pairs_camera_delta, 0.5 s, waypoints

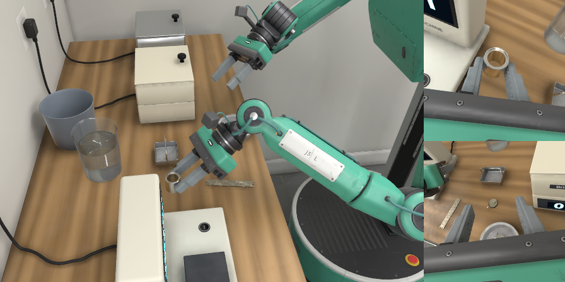R 31 -151 984, -67 74 -6, -52 -40 75, 59. L -72 83 834, -76 64 12, -40 -61 69, 31. Camera 674, 1 -76 -65

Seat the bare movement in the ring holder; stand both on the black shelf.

R: position x=-40 y=+98 z=+1 rotation rx=+10.5 ry=+14.6 rz=+7.9 grip=-18 | L: position x=+93 y=-7 z=+12 rotation rx=-0.3 ry=+16.3 rz=+14.4 grip=-10
